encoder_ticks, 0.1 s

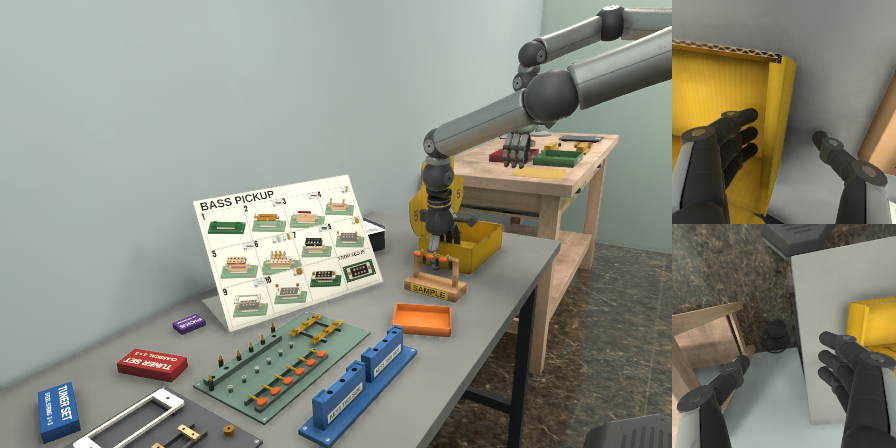R joints 101 30 -114 91 -72 9 66, 568 -178 232, 0 -1 -100, 8 100 -1, 79, tips 0 -49 145, 23 48 147, 0 48 147, -23 48 147. L joints 69 24 -95 42 -63 8 20, 640 244 37, 0 -19 -98, -2 98 -19, 63, tips 0 43 145, 23 -38 147, 0 -38 147, -23 -38 147. Torso joints 861. Base. Camera 180 1351 516, 56 -77 -31, -81 -58 -4
3200,2386,756,3088,1229,2150,2799,79,0,-49,145,23,48,147,0,48,147,-23,48,147,2838,2324,966,2529,1329,2135,2271,63,0,43,145,23,-38,147,0,-38,147,-23,-38,147,861,0,0,2048

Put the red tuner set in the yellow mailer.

3200,2386,756,3089,1230,2148,2799,80,0,-50,145,23,48,147,0,48,147,-23,48,146,2891,2355,949,2641,1277,2072,2350,73,0,46,145,23,-44,147,0,-44,146,-23,-44,146,861,0,0,2048
